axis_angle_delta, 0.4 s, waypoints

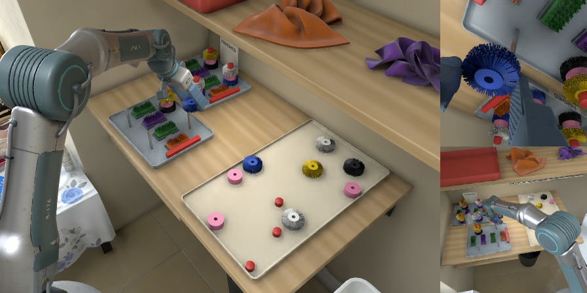R 626 375 123, 40 12 -91, -29 96 0, 53. Base. Camera 155 -412 816, 43 57 -70, 79 -61 -1

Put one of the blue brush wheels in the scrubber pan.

position: -0.5 1.7 -0.5; rotation: 0.15 0.73 -0.67 0.2; gripper: 4.4
base: 0.0 0.0 0.0
